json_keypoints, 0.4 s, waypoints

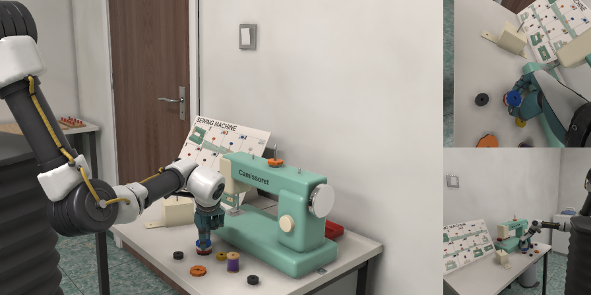R 451 -308 36, 0 0 -100, 88 48 0, 34, tips 15 21 124, 24 71 125, 6 70 125, -10 40 60, -21 40 54. Base. Camera -429 -879 559, 84 49 -24, 51 -86 1
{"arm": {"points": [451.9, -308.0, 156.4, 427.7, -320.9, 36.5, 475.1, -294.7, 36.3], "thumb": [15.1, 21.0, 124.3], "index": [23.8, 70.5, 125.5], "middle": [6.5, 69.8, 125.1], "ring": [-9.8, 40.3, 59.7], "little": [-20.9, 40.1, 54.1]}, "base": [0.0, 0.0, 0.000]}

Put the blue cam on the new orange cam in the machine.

{"arm": {"points": [457.0, -312.6, 194.7, 439.4, -321.7, 74.7, 474.2, -303.2, 74.7], "thumb": [15.9, 36.3, 121.5], "index": [22.6, 61.6, 123.6], "middle": [6.3, 63.2, 123.3], "ring": [-9.8, 41.3, 56.7], "little": [-20.9, 40.1, 52.1]}, "base": [-0.1, 0.2, 0.000]}
